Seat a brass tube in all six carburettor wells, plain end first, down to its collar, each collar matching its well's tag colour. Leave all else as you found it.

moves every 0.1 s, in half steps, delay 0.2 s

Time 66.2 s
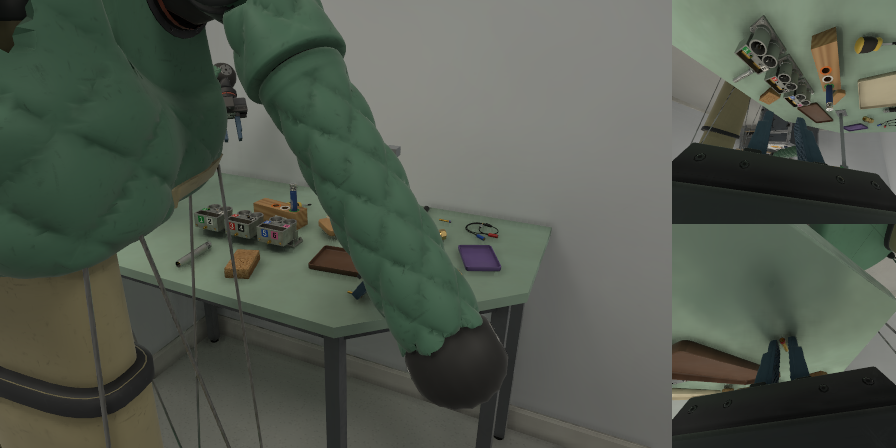C523 R508663519451581533444500417014e530600376 L419602641520575438595500531030e313556592

R499498498500500500497
hold
hold
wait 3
R499478498499498498500
R499456498498494497500
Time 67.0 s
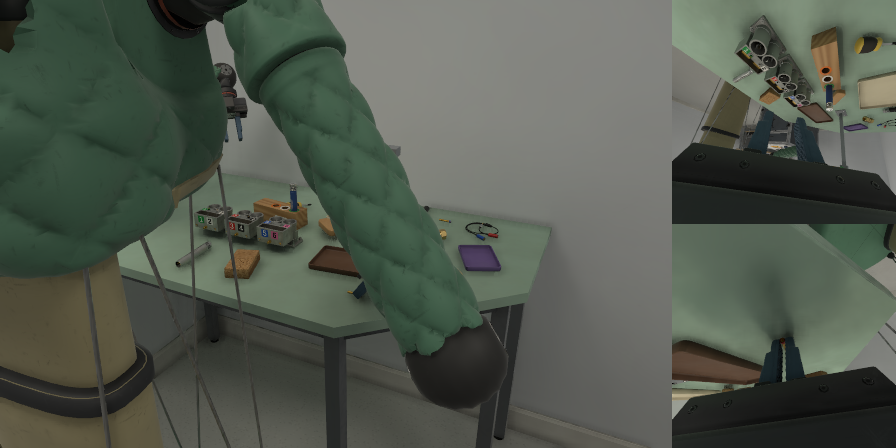C523 R508663519451581533444500417006e530600376 L419602641520575438595500531030e312556592

R498436501496480490500
R497430502492464484500
R492428510489454479500
R484432515488448474500
R469448529492446472500
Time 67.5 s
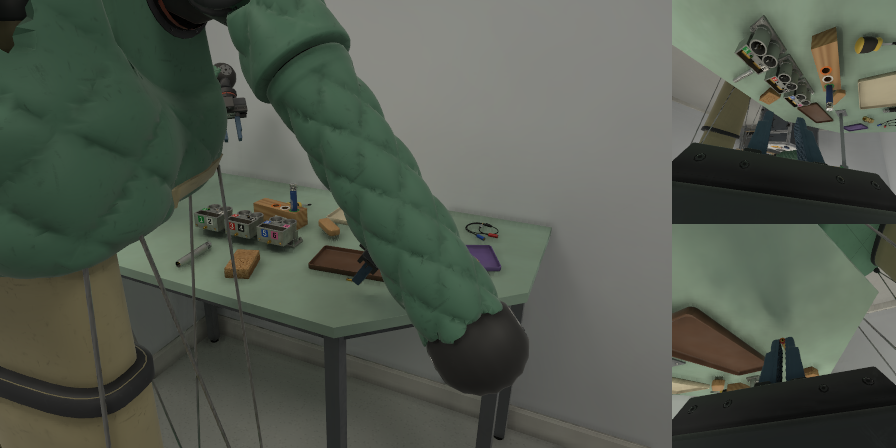C523 R507653519453585524455501411006e539596380 L419602641520575438595500531030e312556592

R457460541494442471500
R447474550495444473500
R441480556499444472500
R437484558502446473500
R438484560504446472500
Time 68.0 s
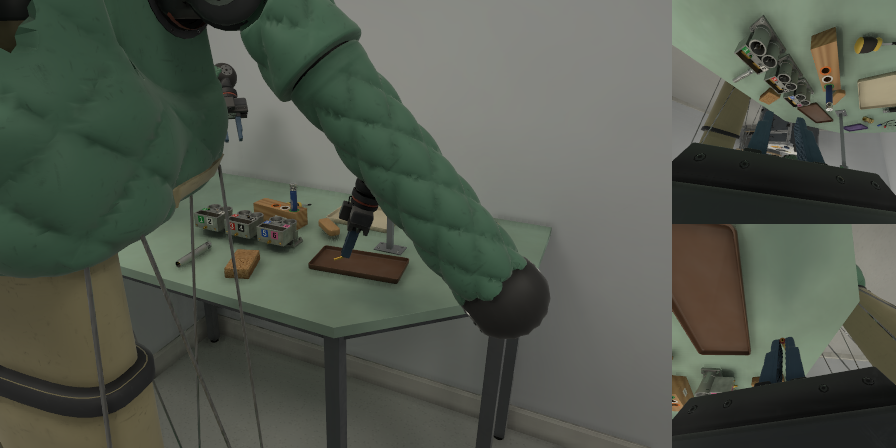C523 R498641529472596497506499400006e552598414 L419602641520575438595500531030e312556592

R438486560506446472500
R437486561509444473500
R438486560512444474500
R440486559515446474500
R440486559517446478500
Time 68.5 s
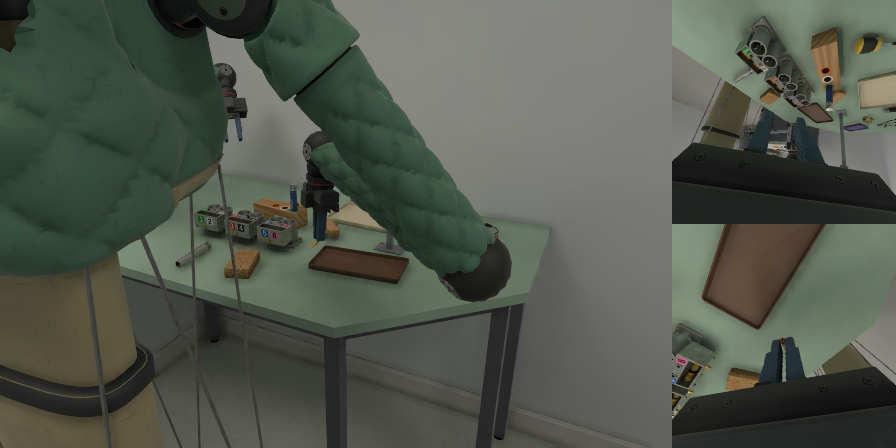C523 R483638544497600495548497413006e550602440 L419602641520575438595500531030e312556592

R438486560519446478500
R440486559521446480500e491484591
R437486558522446482500e494480584
R440486559524446485500e496478576
R437486561528444487500
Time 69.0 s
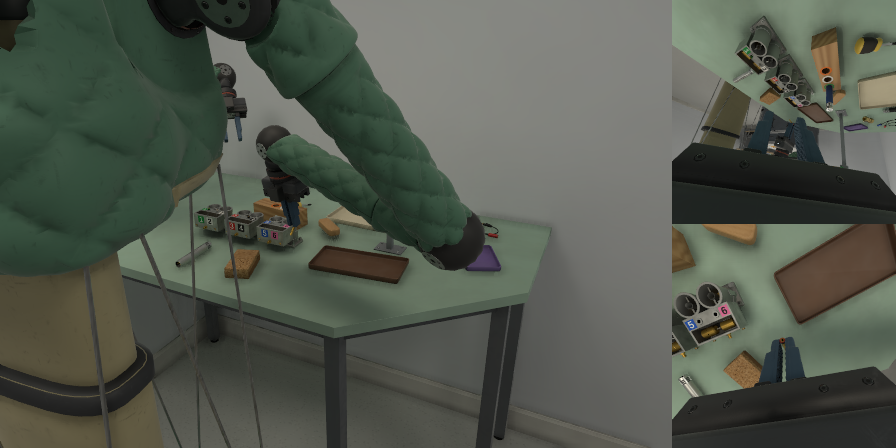C523 R466635561518597516585493448006e546599468 L419602641520575438595500531030e312556592

R440486562529446489500
R440486559528446492500
R440486559527446495500e505474546
R440486559528446496500e511470543
R440484559531446500500e512472537
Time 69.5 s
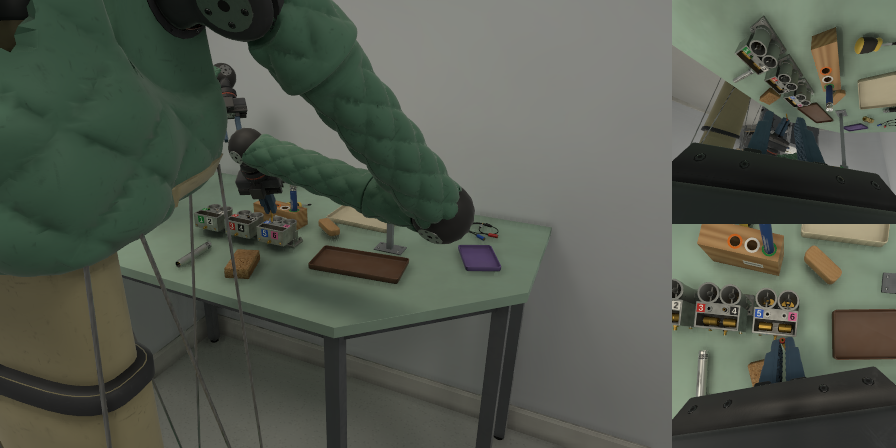C523 R450632577513588545599490492006e546594482 L419602641520575438595500531030e312556592

R438486560531444504500e513472532
R440488559530446507500e514472529
R443490560529444508500
R452500547525448510500
R464506537522456512500
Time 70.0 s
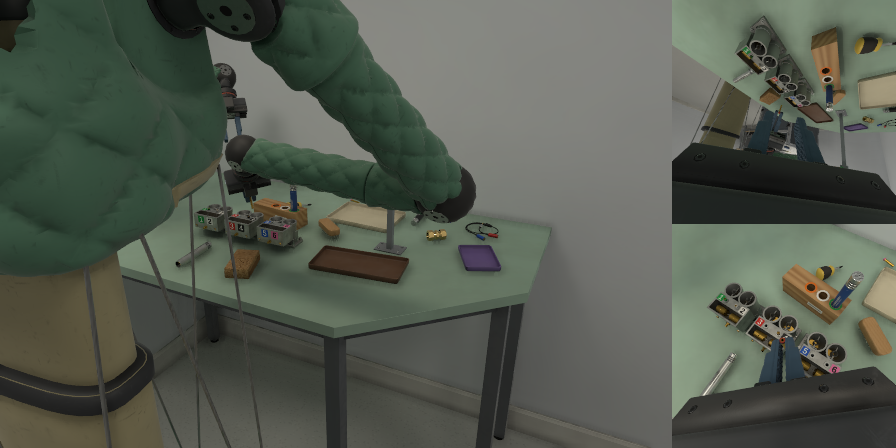C523 R434629593485573567592486536006e549587490 L419602641520575438595500531030e312556592

R475518525516470511500
R485522517510482508500
R490516506
hold
R501498497
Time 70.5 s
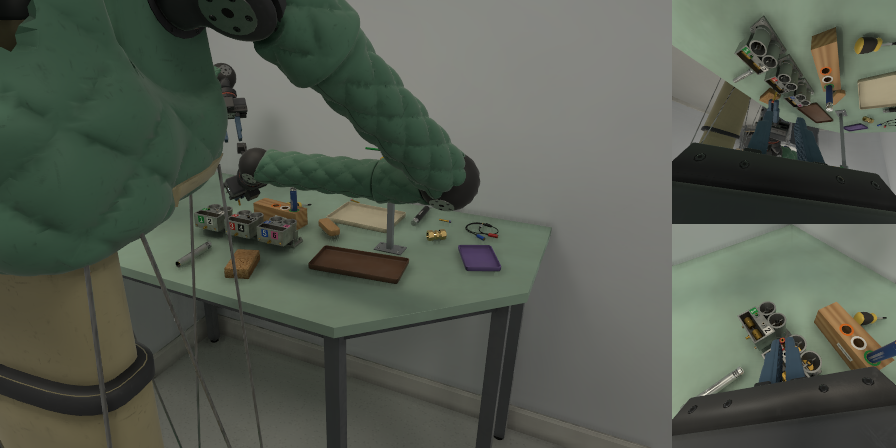C523 R426633602461561568579485559006e550585492 L419602641520575438595500531030e312556592

R503498498500500500500
hold
hold
hold
hold
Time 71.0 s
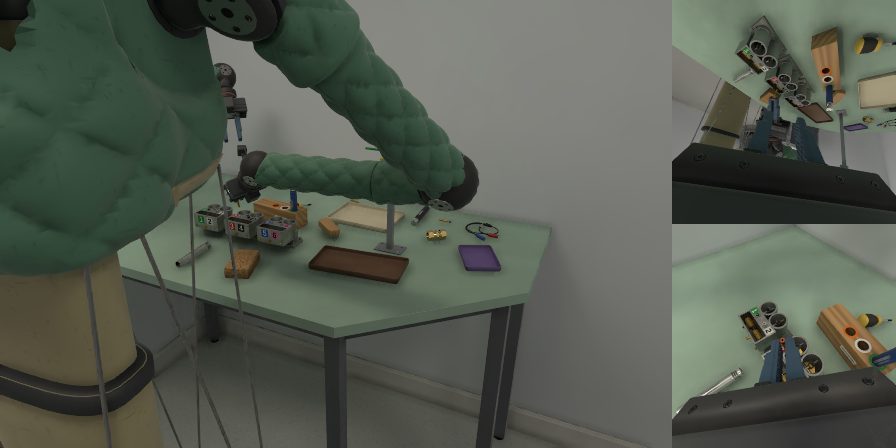C523 R426634602460561568579485559006e550585492 L419602641520575438595500531030e312556592

hold
hold
R501498494
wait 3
R501506497
R501516494
R501518494
R501510497
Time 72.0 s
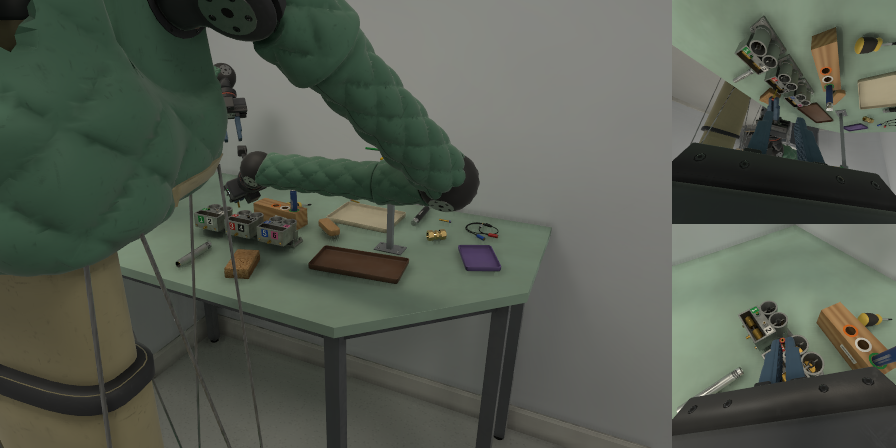C523 R426634602460561568579485559006e550585492 L419602641520575438595500531030e312556592

R501508497
R501512497
R501512497
R501508497
R501504497e499494513
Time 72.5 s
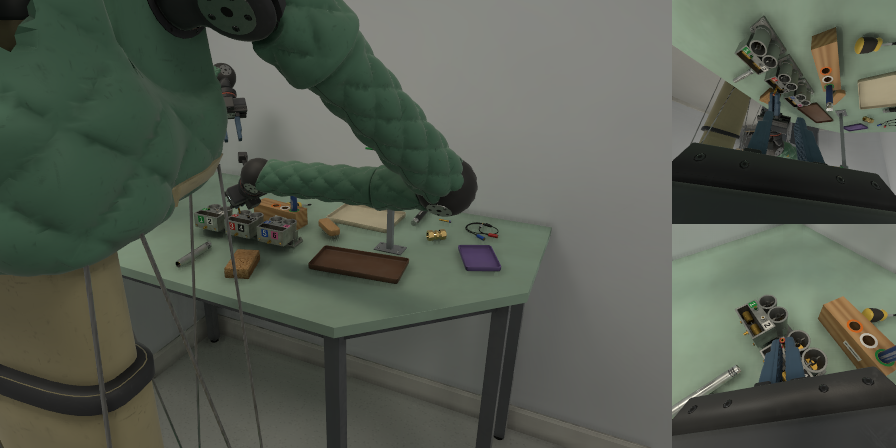C523 R426639601460561568579485559006e549587490 L419602641520575438595500531030e312556592

R501504497
R498502497
R497500495499500503500
R501500497490500514500
R504500500482500523500
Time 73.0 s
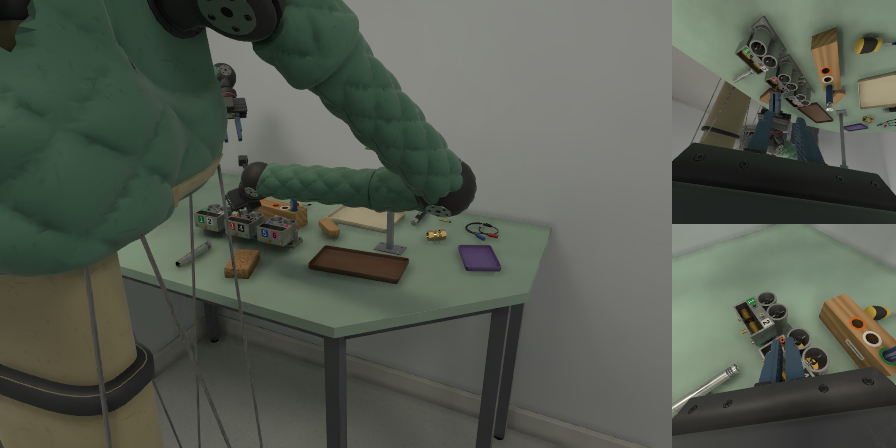C523 R426641602460561568579485559006e549587490 L419602641520575438595500531030e312556592

R507500500486500518500
R506500498
R503502498
R501504497
hold
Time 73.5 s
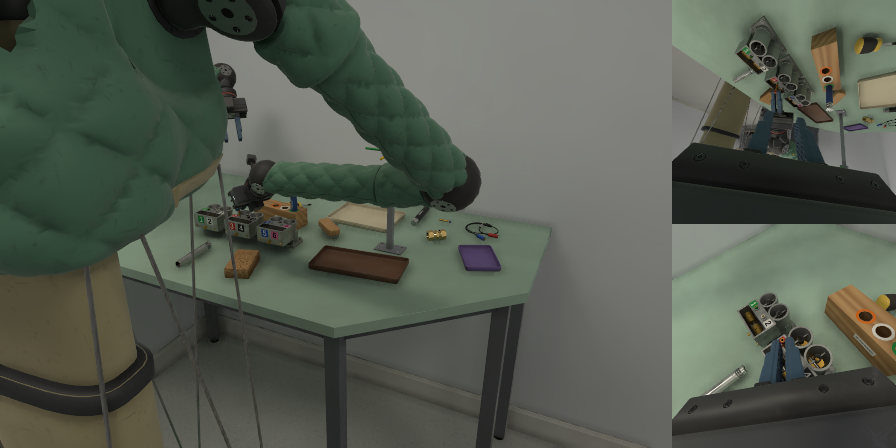C523 R426641602453561563580500560006e551585491 L419602641520575438595500531030e312556592

hold
hold
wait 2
R501498497
R501494497501498497500
R500492496508498486500
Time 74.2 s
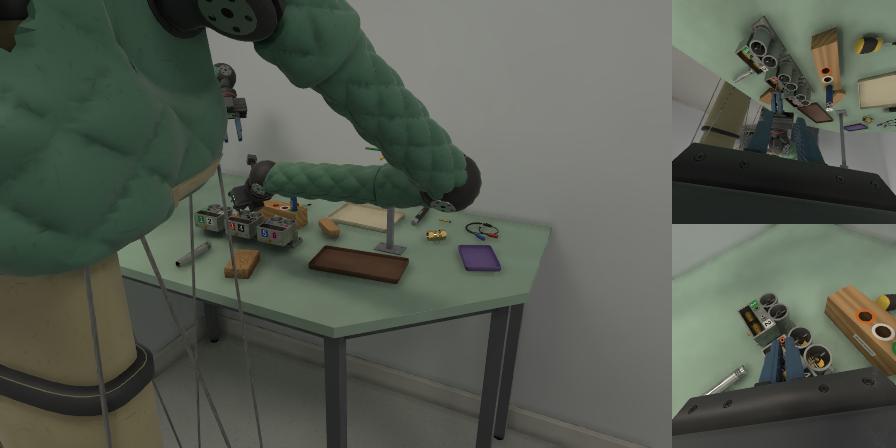C523 R426641602453561563580500560006e551585491 L419602641520575438595500531030e312556592

R498492494516500476500
R496498493514500482500
R498502494
R500502496
R497500495498502501500
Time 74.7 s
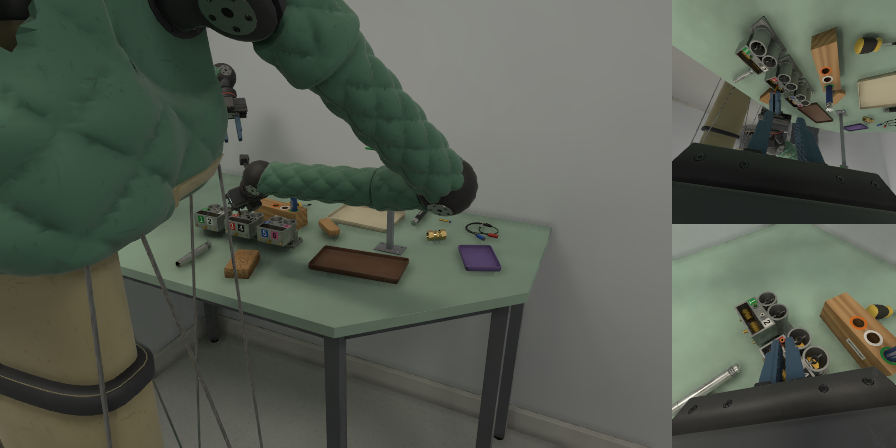C523 R426640601459561568579486560006e549587490 L419602641520575438595500531030e312556592

R500500500491502513500
R504500502483500522500
R508500502486500518500
R508500497
R505502497
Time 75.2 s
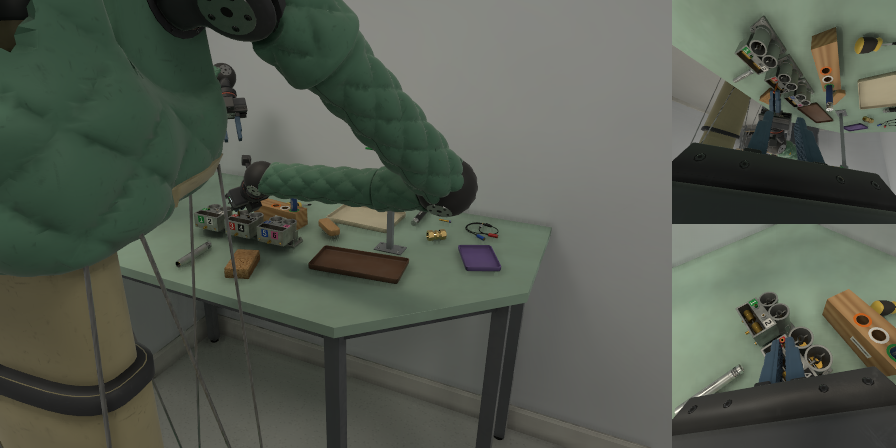C523 R426641602454562564580497560006e550585491 L419602641520575438595500531030e312556592

hold
R501504497e499488517
Re499488517
hold
hold
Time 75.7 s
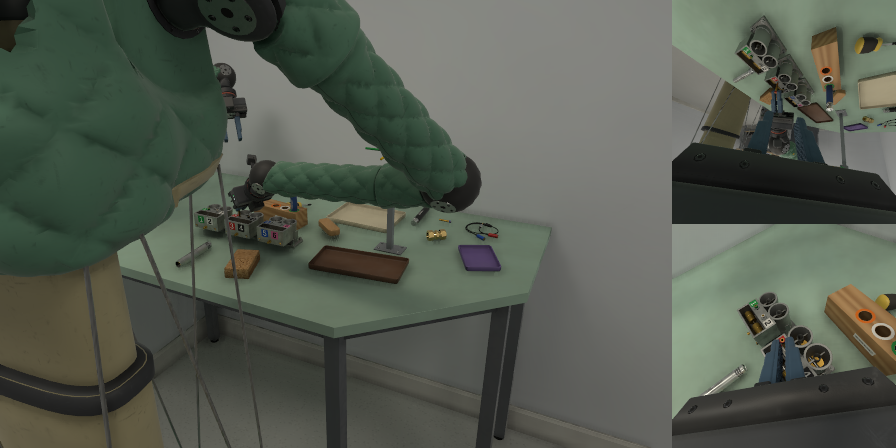C523 R426641602453561563580499560006e551584491 L419602641520575438595500531030e312556592

R502504499
hold
hold
hold
R501498497
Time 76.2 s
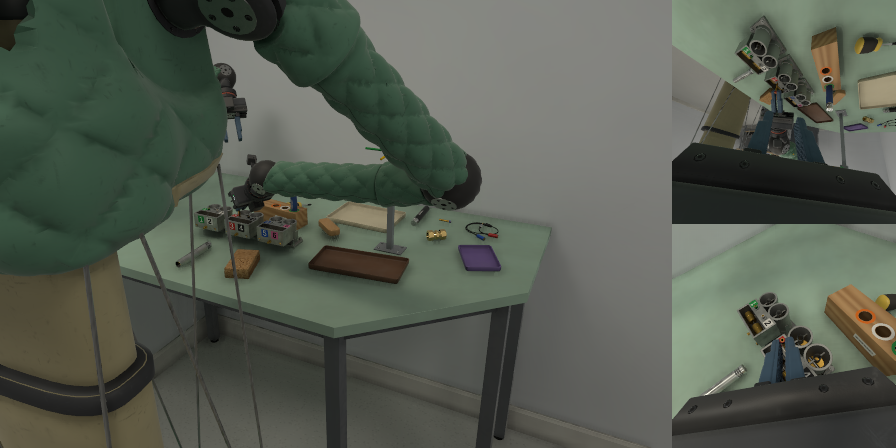C523 R426641602453561563580500560006e551584492 L419602641520575438595500531030e312556592

R501492497501500497500
R500492496509500487500
R497492495517500478500
R496500493514500482500
R497500495
R500502496
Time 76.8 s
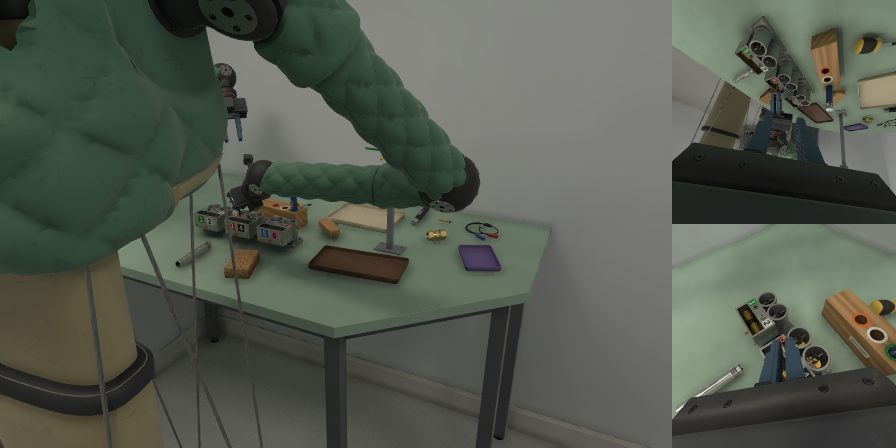C523 R426640602458562566580490560006e550586491 L419602641520575438595500531030e312556592

R498500497498500501500
R502500499490500514500
R506500501482500523500
R508500502486500518500
R506500498
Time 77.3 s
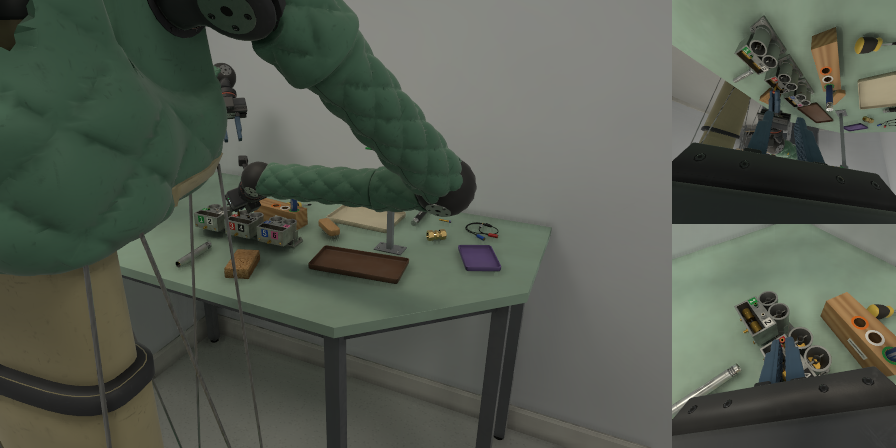C523 R425641601458562567579489560006e549586491 L419602641520575438595500531030e312556592

R502502496
R501504497500500500500
hold
hold
hold
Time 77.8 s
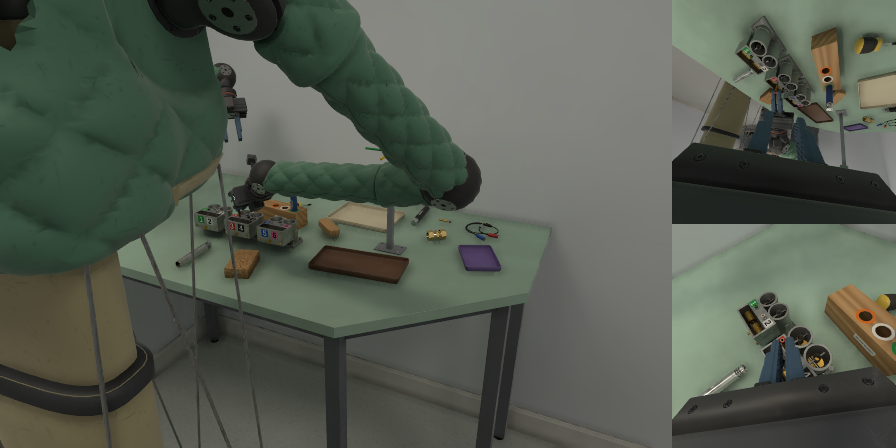C523 R426641602453562563580500560006e551584491 L419602641520575438595500531030e312556592

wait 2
R501498497
R501494497501500497500
R500492496509500487500
R498492494517500478500
R497498492514500482500
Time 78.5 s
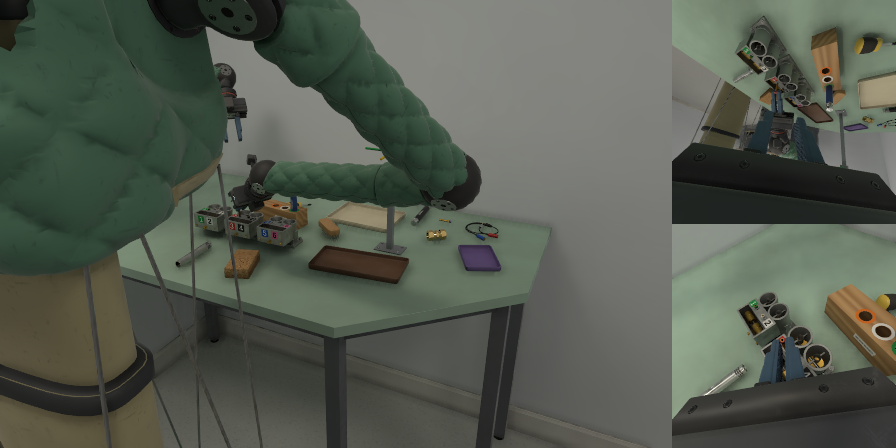C523 R426640602454562563580498560006e550585491 L419602641520575438595500531030e312556592

R498502494506500491500
R498504497
R498500497498500501500
R500500500491500513500
R504500502483500522500
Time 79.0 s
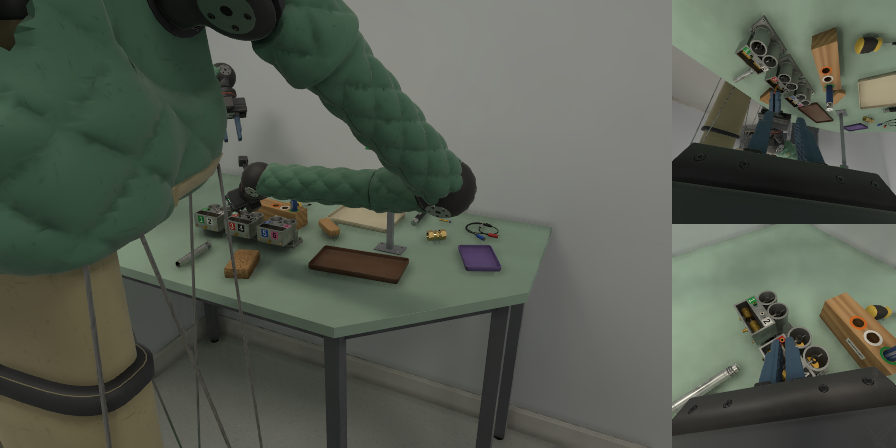C523 R426641601460561568579485560006e548587490 L419602641520575438595500531030e312556592

R507500500487500520500
R508500497494500509500
R505502497
R502504499e499490517
hold
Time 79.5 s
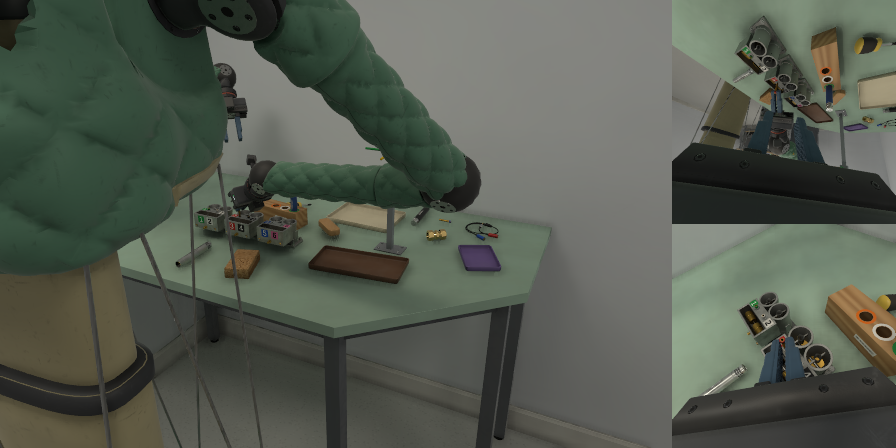C523 R426641602453562563580500560006e551585491 L419602641520575438595500531030e312556592

hold
hold
hold
hold
R501498497
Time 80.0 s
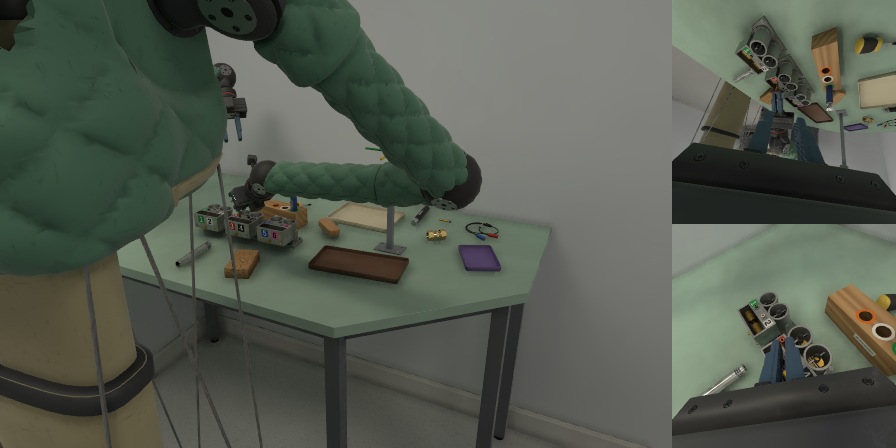C523 R426641602452561563580500560006e551584491 L419602641520575438595500531030e312556592

R501492497501500497500
R498492497509500487500
R497492495517500478500
R496498493513500480500
R500500496
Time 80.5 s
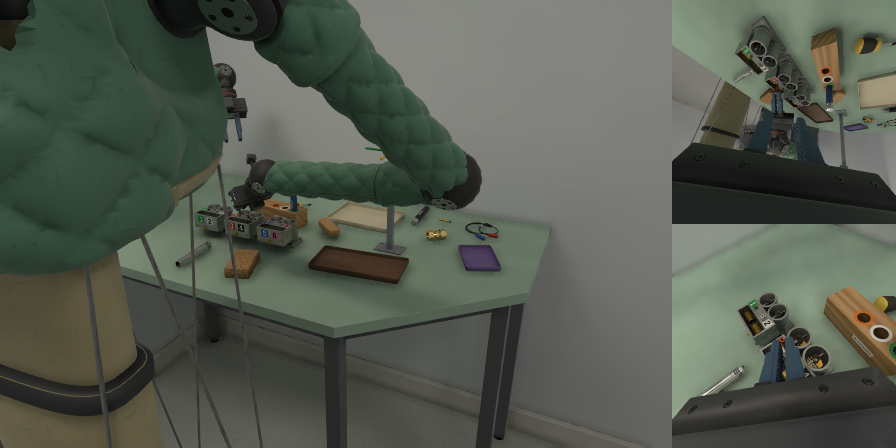C523 R427640602454562564580496560006e551584491 L419602641520575438595500531030e312556592

R497504495
R497502495499502503500
R502500499491502513500
R506498501483500522500
R508500502487500520500
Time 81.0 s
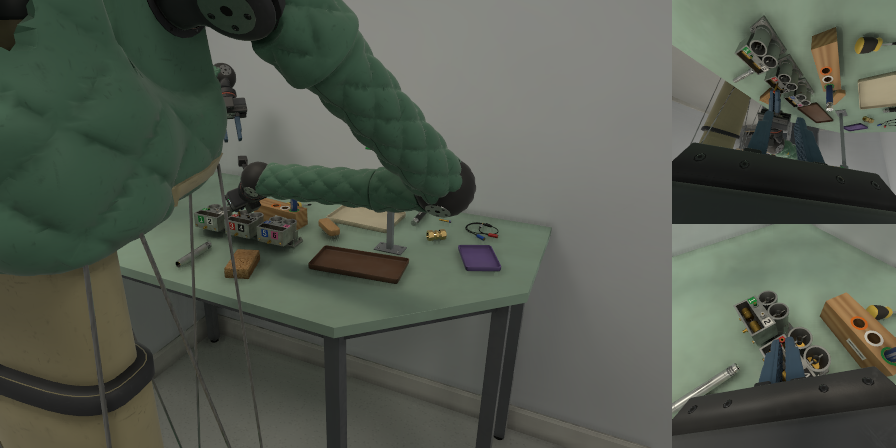C523 R425641601459561568579487559007e549587490 L419602641520575438595500531030e312556592

R506500498
R502502496
R501502497
R501504497
hold
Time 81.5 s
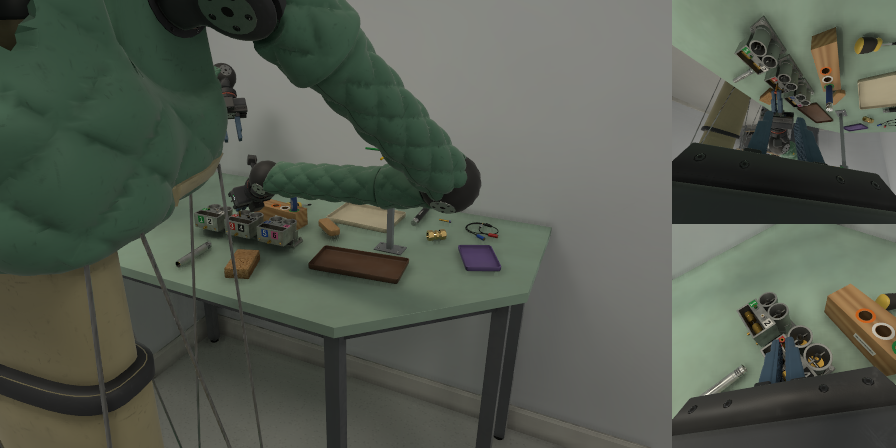C523 R426641602453561563580500560006e551585490 L419602641520575438595500531030e312556592

hold
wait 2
R501498497
R501494497500498496500
R498492497508498486500e493496516
R495492496517500478500e484510508
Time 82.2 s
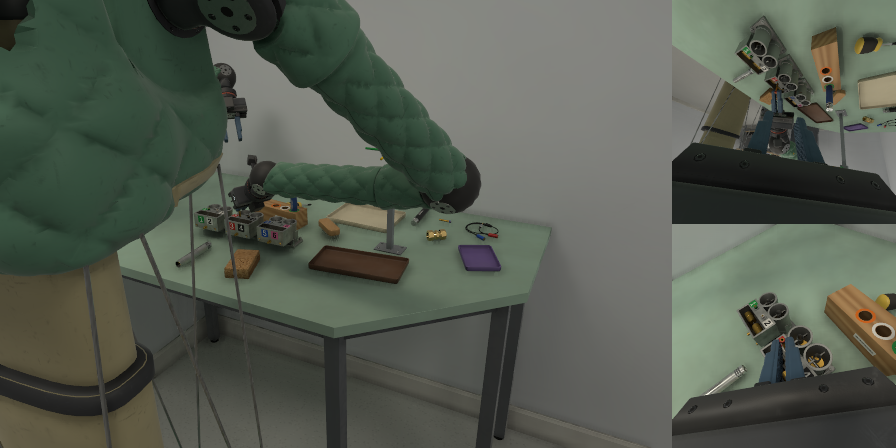C523 R426641602453561563580500560006e551585490 L419602641520575438595500531030e312556592

R496498493514500482500
R500502496
R498502497
R497500495499500503500
R499500498491500513500
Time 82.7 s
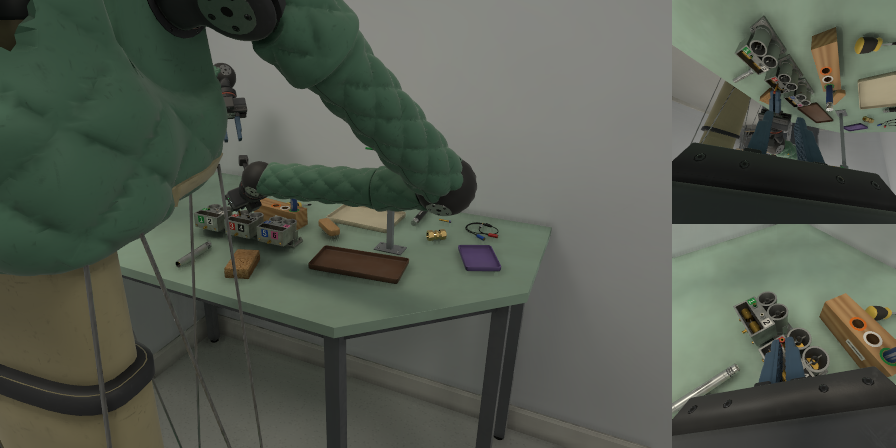C523 R426641602460561568579485560006e549587491 L419602641520575438595500531030e312556592

R506500501483502522500
R508500502486500518500
R508500497494500509500
R503502498
R501504497
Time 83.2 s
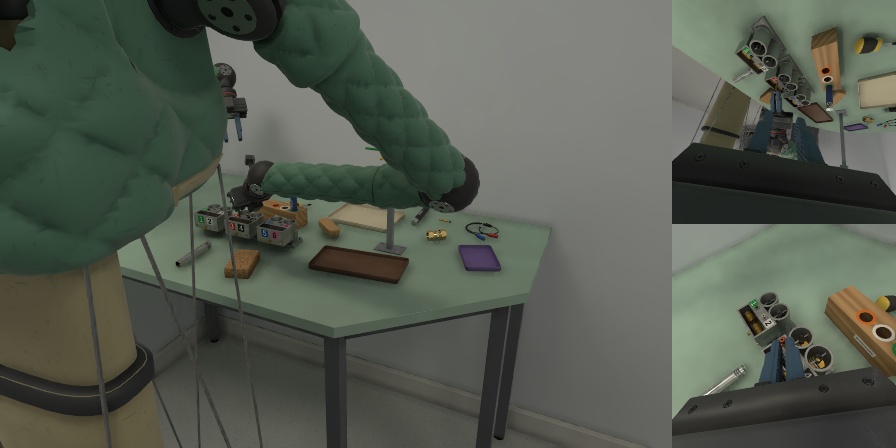C523 R426641602453562563580499560007e550585491 L419602641520575438595500531030e312556592

hold
hold
hold
hold
hold
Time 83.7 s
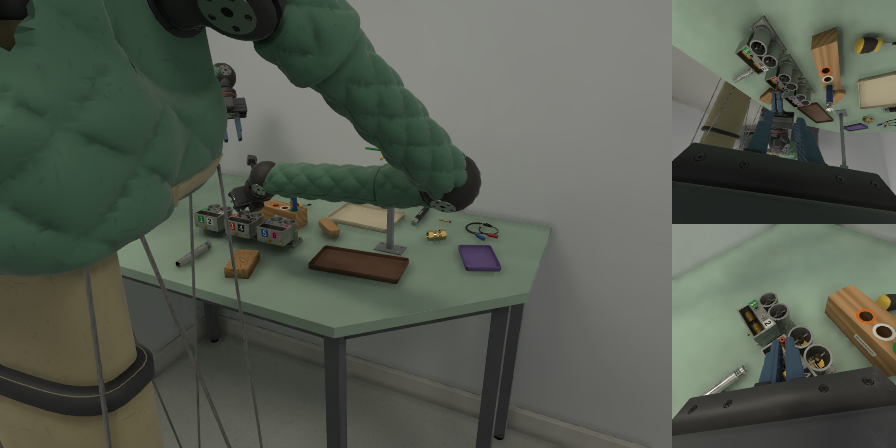C523 R426641602452561563580500560006e551585491 L419602641520575438595500531030e312556592

R501498497
R501494497501500497500
R498492497508500486500
R497492495516500476500
R497496495514500482500
R500502496
R498504494502500499500
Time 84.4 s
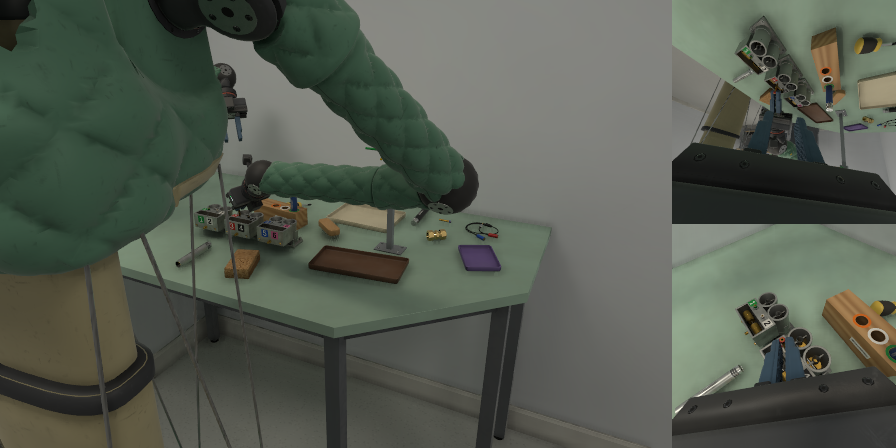C523 R426640602459561567579487560006e549587490 L419602641520575438595500531030e312556592

R497502495498500501500
R501500497490500514500
R504498502482500523500
R508498502486500518500e517472523
R506500498494500509500
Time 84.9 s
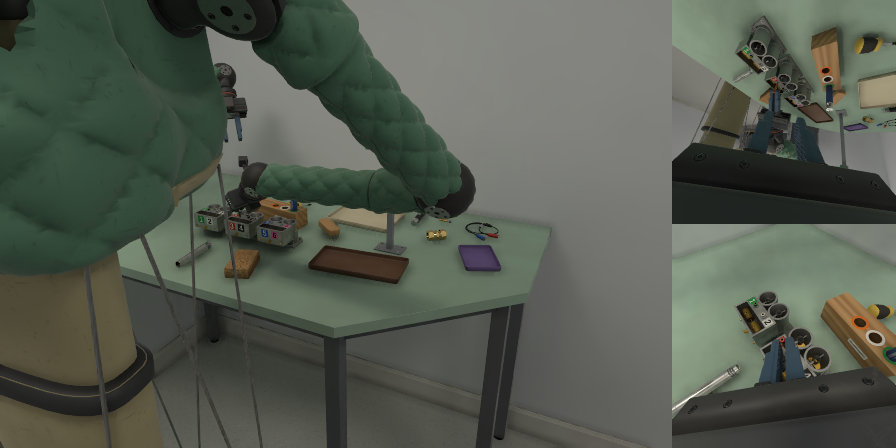C523 R425641601458561567579489560007e548587490 L419602641520575438595500531030e312556592

hold
R501502497
R501504497
hold
hold
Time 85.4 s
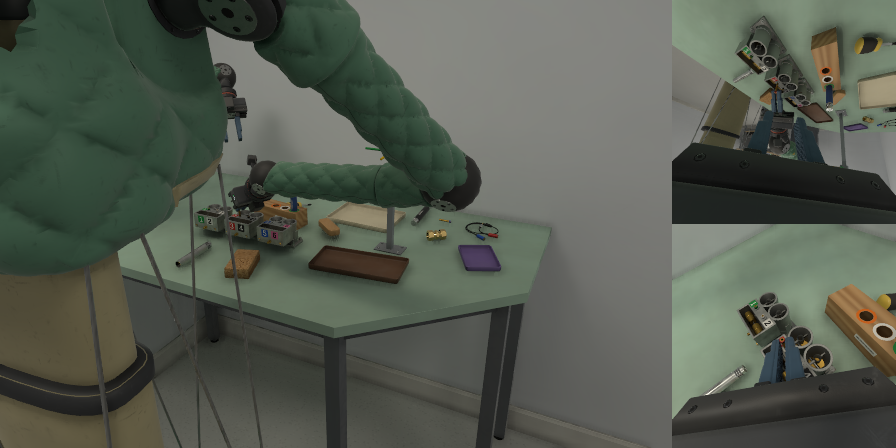C523 R426641602452561563580500560006e551585491 L419602641520575438595500531030e312556592

hold
hold
R501498497
R501490497501500497500
R498468494509500485500
R495450492517500475500
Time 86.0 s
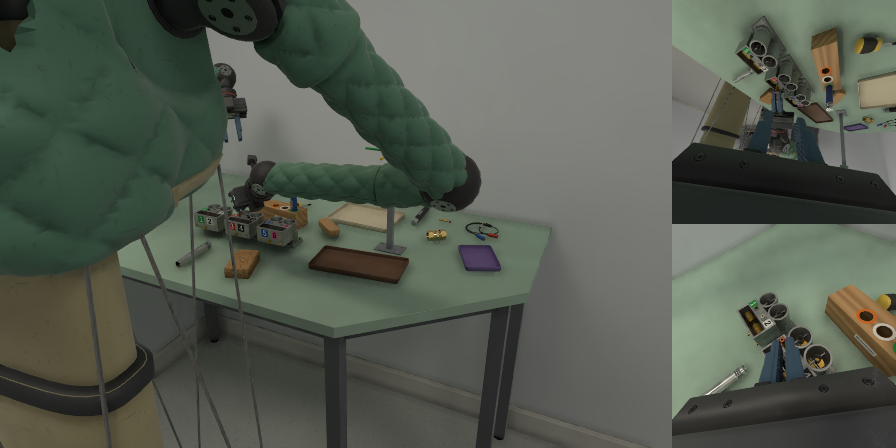C523 R426641602453561563580500560006e551585491 L419602641520575438595500531030e312556592

R495458492514500482500
hold
hold
hold
hold
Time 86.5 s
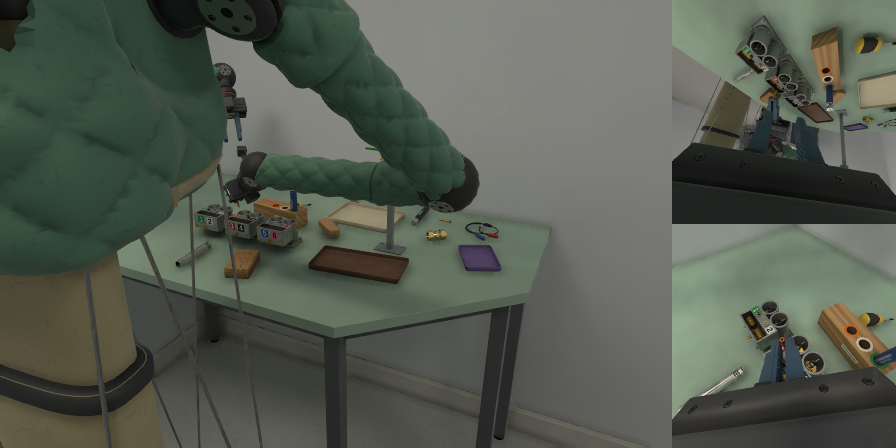C523 R425634601460561568579485560006e550585491 L419602641520575438595500531030e312556592

hold
R502510499503500501500
R502520499e493502504
R502524499e493502504
R502520499
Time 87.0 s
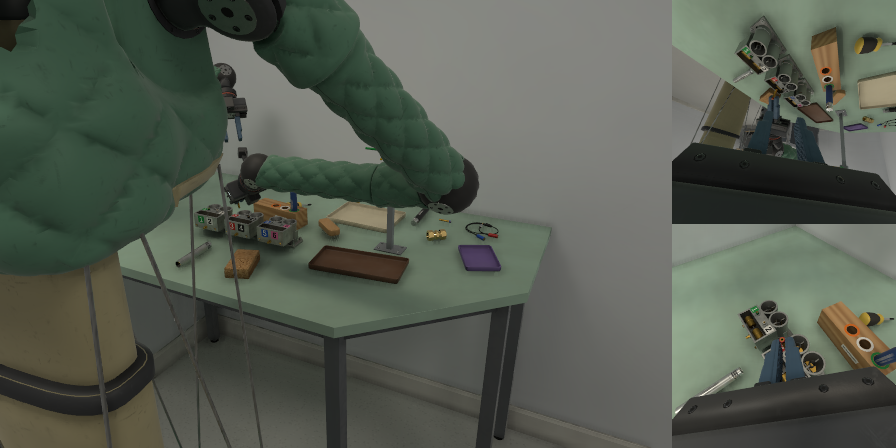C523 R426636602460560569579485559006e550586491 L419602641520575438595500531030e312556592

R501516497
R501510497
R501506497
R501504497
R498502497
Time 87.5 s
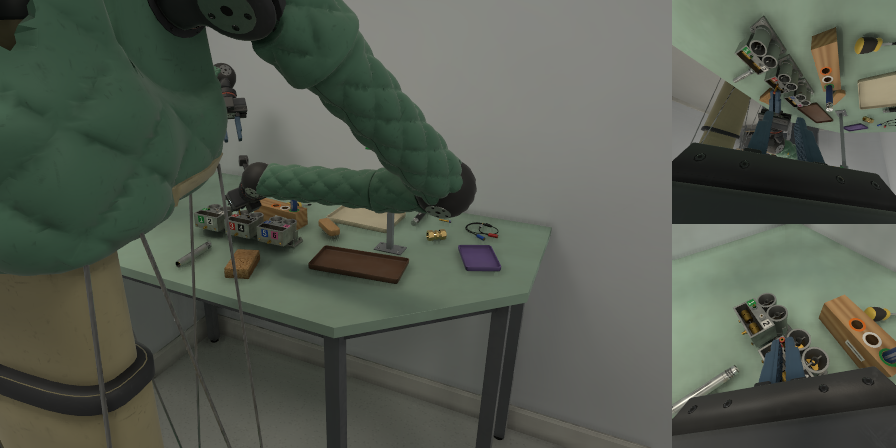C523 R426641602460560569579485559006e548588490 L419602641520575438595500531030e312556592

R497500495499498503500
R499500498490498514500
R506500501483500522500
R508498502486500518500
R508500497494500509500
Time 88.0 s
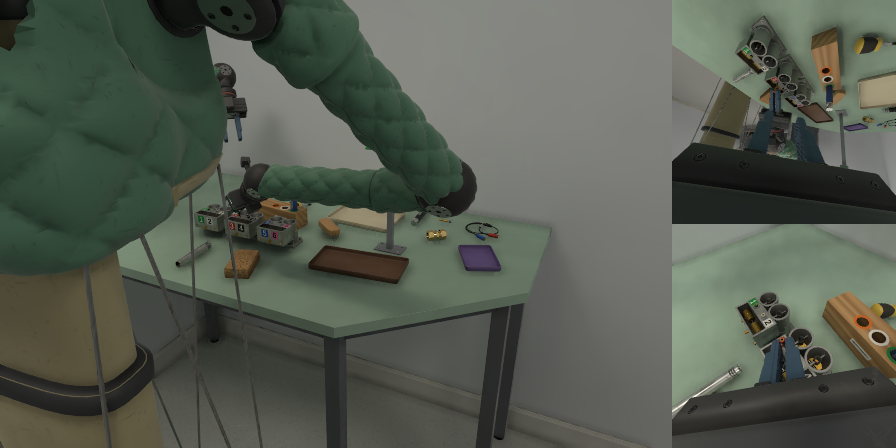C523 R426641602454560565580495560007e550586490 L419602641520575438595500531030e312556592

R503498498
R501500497
hold
hold
hold
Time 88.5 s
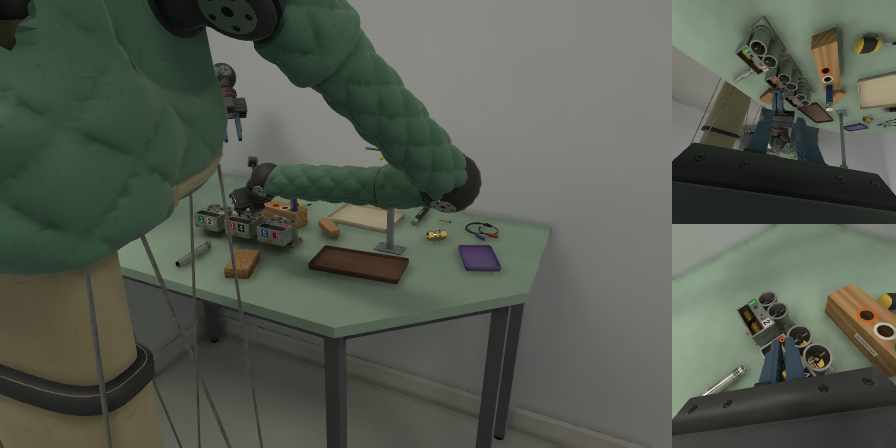C523 R426642602452561563580500560006e551585491 L419602641520575438595500531030e312556592

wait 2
R499498498
R499502498
R501504497
R501506497
R501506497498500497500
R502508496491500494500
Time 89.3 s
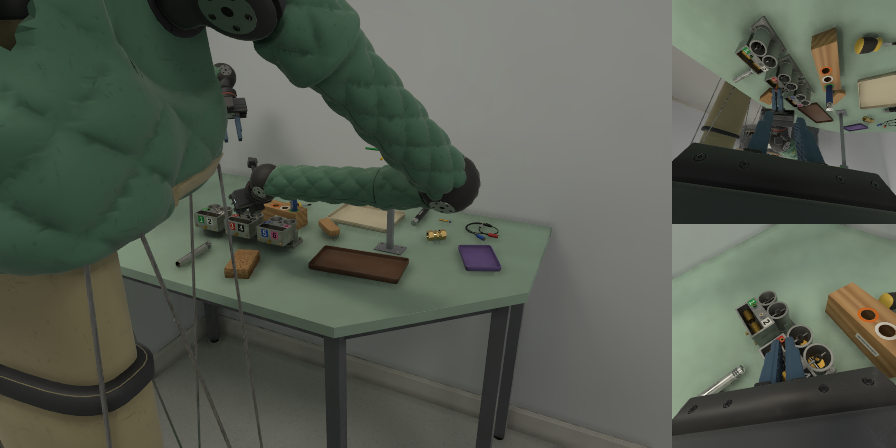C523 R426643602452561564580500560006e550585490 L419602641520575438595500531030e312556592

R502506496483500487500
R501506494475500483500e499448577
R502504496470500479500
R501502494468500475500
R503502493468500475500
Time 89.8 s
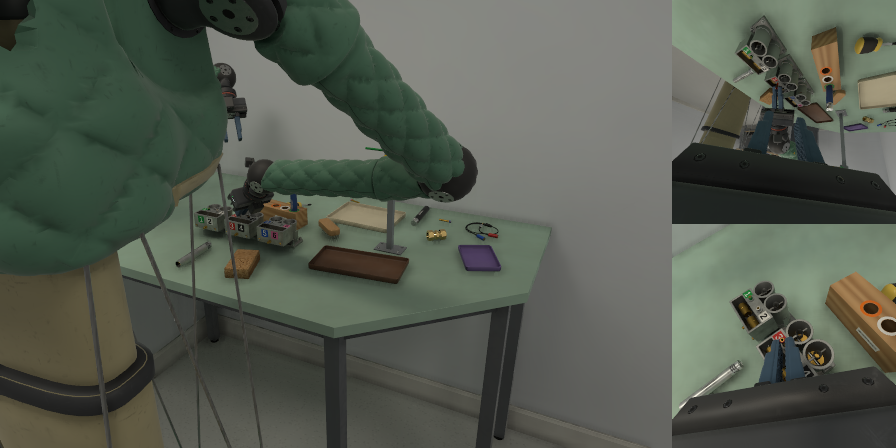C523 R426645602459573555580500560007e550577503 L419602641520575438595500531030e312556592

R503500493468500475500
R503500493468500475500
R504500495468500475500
R502500496468500475500e454464569
R502500496469500477500
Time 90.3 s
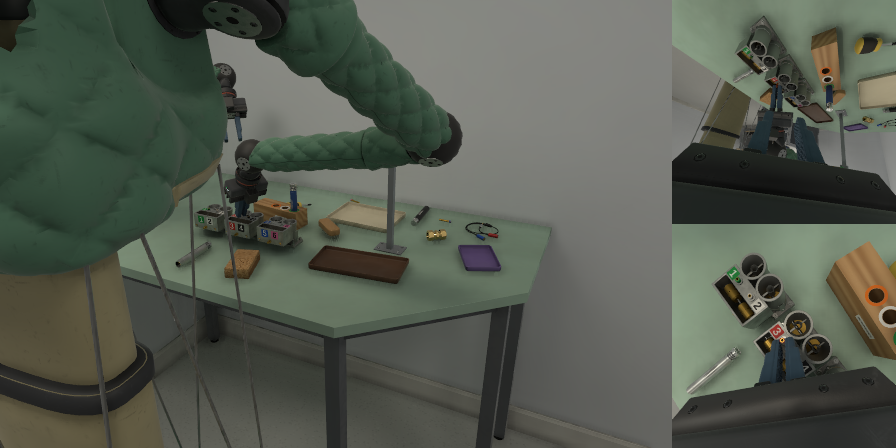C523 R427646601477592532580500560007e543567520 L419602641520575438595500531030e312556592

R502500496472500478500
R502500496474500481500
R502500496483500487514
hold
R501498497499500498500
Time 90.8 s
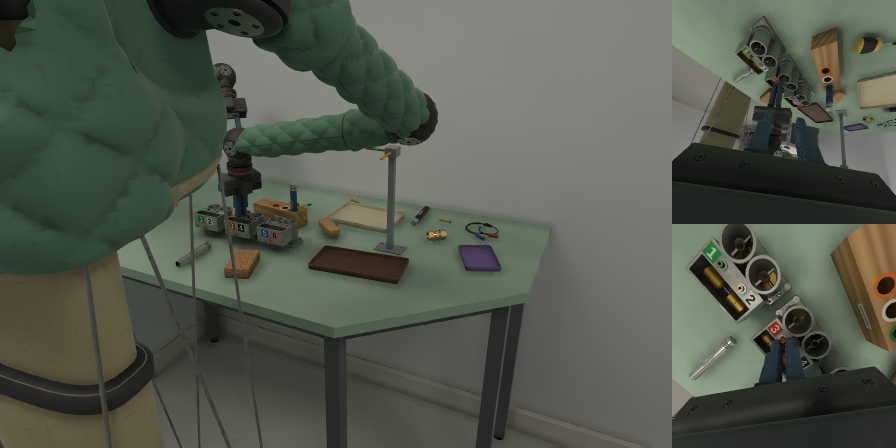C523 R427647601493599509580500561007e535561531 L419602641520575438595500531030e312556592

R500498496
hold
hold
hold
R503476498500502500510
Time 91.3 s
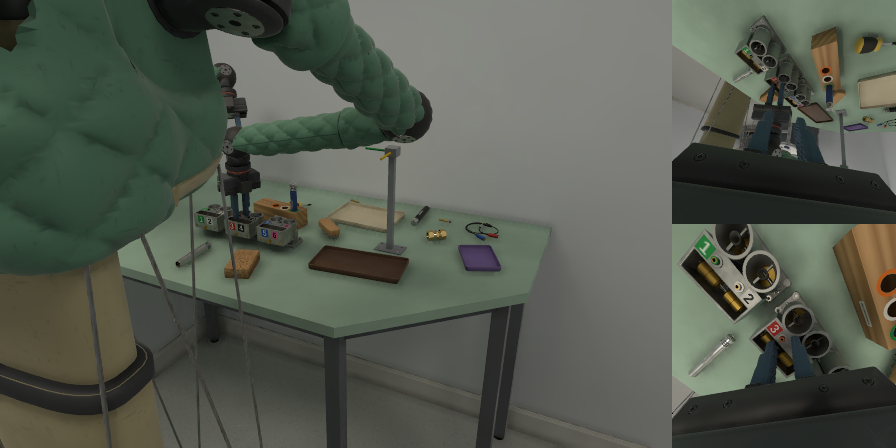C523 R427647601496600505580500560021e533561532 L419602641520575438595500531030e312556592

R512456497499508498500
R533440496496522498500e518474503
R557442493492538495500e529476494
R585450492490546495500e542482481
R603464492488550496500e551490468
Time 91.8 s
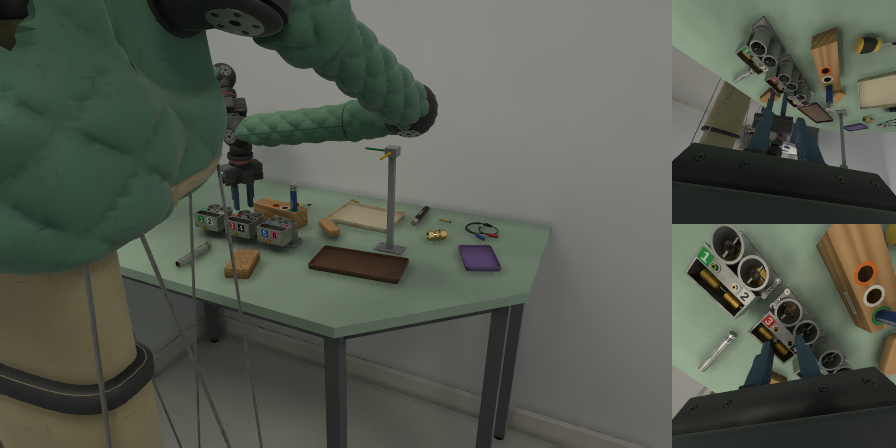C523 R433637601498600503588500548031e538556531 L419602641520575438595500531030e312556592

R612474491488550496500e552492463
R612476491488550496500e551490461
R611478489487548499500e550490459
R612476491488548500500e551490456
R608478491488548500500e546492457
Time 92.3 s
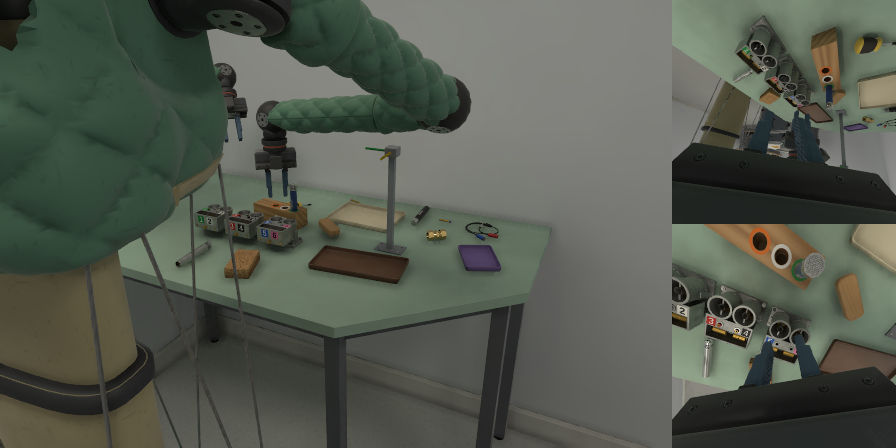C523 R461630599501600492600500506031e554553520 L419602641520575438595500531030e312556592

R610476495487548501500e543490459
R606478504488548503500e533492465
R606476518488550503500e526490474
R597480538489550505500e511494491
R591480554489548505500e497496507
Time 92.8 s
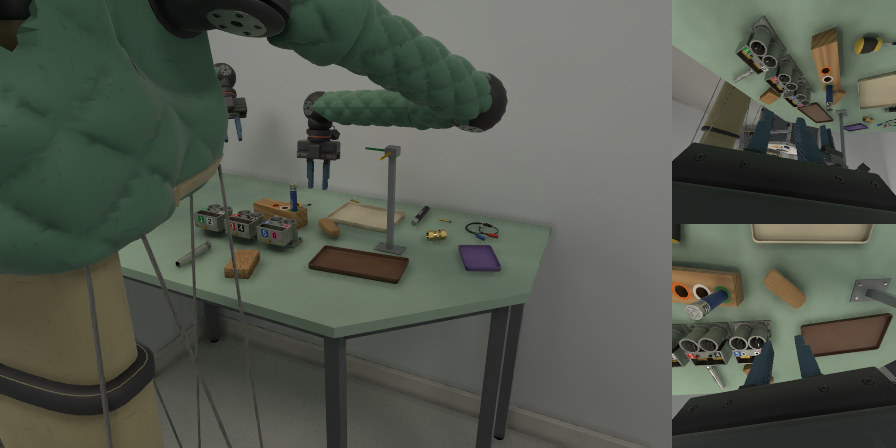C523 R488625600493598483593500463031e566549508 L419602641520575438595500531030e311556592

R586480566490548506500e487496517
R585482567493548507500e484496524
R582484567493546507500
R584482565493546507500
R584484563494548509500
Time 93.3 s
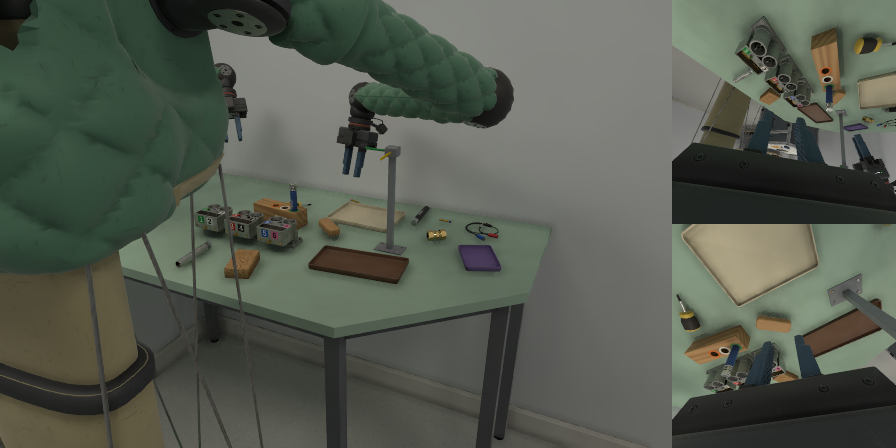C523 R511621616479596480569500427031e567547509 L419602641520575438595500531030e311556592

R591492558495552510500
R596508539496550512500
R599524518497550511500e490512504
R603536502497550511500e496516490
R602540493499548510500e496520490
